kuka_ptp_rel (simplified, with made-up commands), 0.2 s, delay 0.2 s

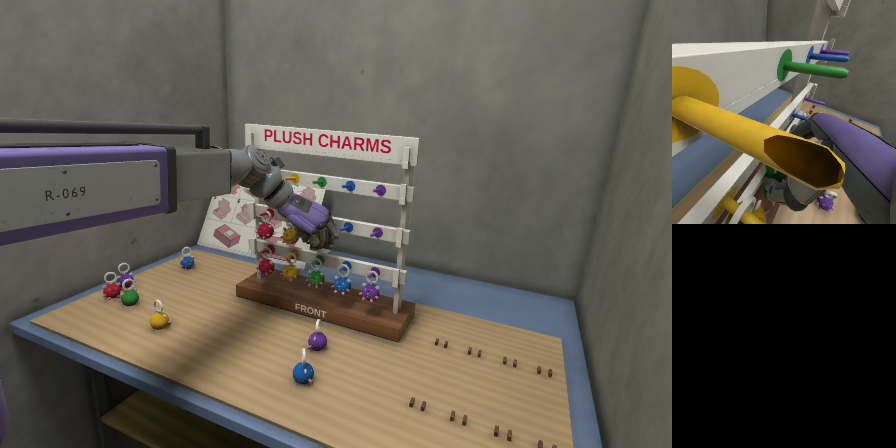R joints -4 86 112 -38 -60 102, 767 -45 201, 45 10 -89, 22 -98 0, 44, tips 15 18 122, 24 77 123, 7 78 123, -8 31 79, -18 32 70. Torso joints 695. Base. Camera 16 -500 515, 84 46 -30, 49 -87 4

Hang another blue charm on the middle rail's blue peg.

PTP_REL {A1 -0.05, A2 -0.10, A3 -16.1, A4 -0.06, A5 0.05, A6 0.12}
GRIP(46.8)
SET_middle({middle_x 0.0, middle_y 0.9, middle_z 0.0})
